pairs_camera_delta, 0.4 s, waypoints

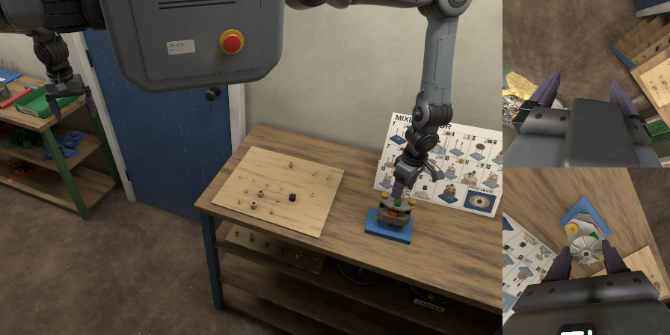R 481 72 1143, 1 76 65, -78 42 -46, 57. L -555 -170 1139, 1 75 66, 98 -15 16, 94. Base. Camera 995, -1 -75 -66

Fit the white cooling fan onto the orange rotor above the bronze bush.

R: position x=+0 y=+15 z=+13 rotation rx=+0.0 ry=+0.1 rz=-0.1 grip=-6 | L: position x=+0 y=+0 z=+0 | base forward=+0 left=+0 turn_left=+0.0
